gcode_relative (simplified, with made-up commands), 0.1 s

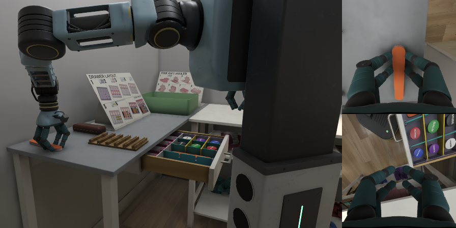R 342 -193 219, -1 0 -100, 84 54 -1, 13, tips 18 -15 131, 19 15 131, -19 15 131, -19 -15 131. L 394 559 94, 0 0 -100, -68 73 -1, 21, tips 19 18 131, 19 -20 131, -19 -19 131, -19 18 131. Base. Camera -451 392 384, 92 -32 -21, -32 -95 2

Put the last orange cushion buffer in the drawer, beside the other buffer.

T1 G91 G1 X0.0 Y0.0 Z0.0 A0.0 B0.0 C0.0 S13.9
T2 G91 G1 X-1.6 Y-8.6 Z7.1 A0.2 B0.5 C0.0 S6.6
